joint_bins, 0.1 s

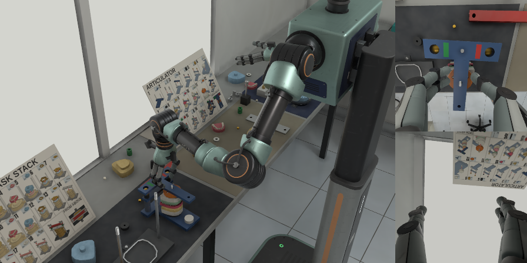R joints -30 9 138 0 -32 -89, 474 -244 1135, 97 4 -25, -7 99 -12, 126, tips 0 -75 146, 12 74 147, -12 74 147. L joints -8 46 107 45 -93 98, 388 423 957, 1 0 -100, -6 -100 0, 37, tips 0 27 146, 12 -27 147, -12 -28 147. Torso joints 867. Base. Camera -378 1319 2019, 47 -66 -59, -82 -58 0

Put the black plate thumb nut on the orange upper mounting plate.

128 128 128 128 128 128 255 128 128 128 128 128 128 128 128 128 129 136 129 136 128 129 77 128 128 128 128 128 128 128 128 128 128 128 128 128
